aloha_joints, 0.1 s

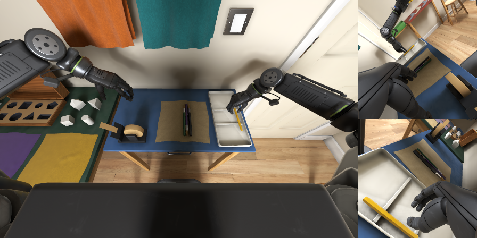R joints 67 64 -77 97 104 -70 -64, 466 -279 856, 0 -17 -99, -1 99 -17, 18, tips 13 24 105, 20 55 105, 6 55 105, -8 34 55, -18 33 50. L joints 82 72 -74 113 119 -75 -51, 420 230 1002, 0 0 -100, 0 100 0, 81, tips 13 10 103, 18 -89 104, 3 -90 105, -11 -90 102, -24 -88 86. Torso joints 681. Base. Head 0 58. Camera 122 0 1336, 53 0 -85, 0 -100 0
[1.436, 1.248, -1.287, 1.965, 2.083, -1.309, -0.887, 1.00, 0.013, 0.010, 0.103, 0.018, -0.089, 0.104, 0.003, -0.090, 0.105, -0.011, -0.090, 0.102, -0.024, -0.088, 0.086, 1.166, 1.124, -1.336, 1.697, 1.811, -1.227, -1.120, 0.22, 0.013, 0.024, 0.105, 0.020, 0.055, 0.105, 0.006, 0.055, 0.105, -0.008, 0.034, 0.055, -0.018, 0.033, 0.050, 0.681, 0.000, 0.000, 0.000, 0.002, 1.013]

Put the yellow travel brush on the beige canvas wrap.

[1.436, 1.248, -1.287, 1.965, 2.083, -1.309, -0.887, 1.00, 0.013, 0.010, 0.103, 0.018, -0.089, 0.104, 0.003, -0.090, 0.105, -0.011, -0.090, 0.102, -0.024, -0.088, 0.086, 1.143, 1.138, -1.338, 1.656, 1.821, -1.222, -1.184, 0.21, 0.013, 0.024, 0.105, 0.020, 0.055, 0.105, 0.006, 0.055, 0.105, -0.008, 0.034, 0.055, -0.018, 0.033, 0.049, 0.681, 0.000, 0.000, 0.000, 0.003, 1.012]
